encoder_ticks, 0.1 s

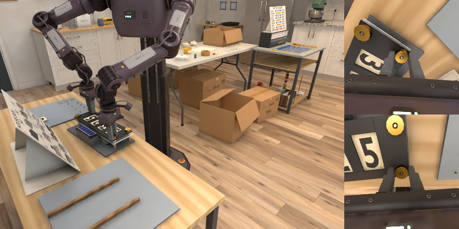R joints 45 63 -94 113 -52 -35 -20, 281 -243 75, 1 0 -100, -51 -86 0, 27. L joints 53 -1 -73 43 -70 -36 32, 502 -13 78, 0 0 -100, 100 1 0, 27. Torso joints 851. Base. Camera 1286 437 618, -87 -20 -46, -22 98 -1
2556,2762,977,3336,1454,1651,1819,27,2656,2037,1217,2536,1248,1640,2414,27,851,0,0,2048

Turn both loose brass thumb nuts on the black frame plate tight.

2511,2762,1030,3333,1440,1640,2126,0,2688,2043,1136,2549,1256,1717,2126,0,851,0,0,2048
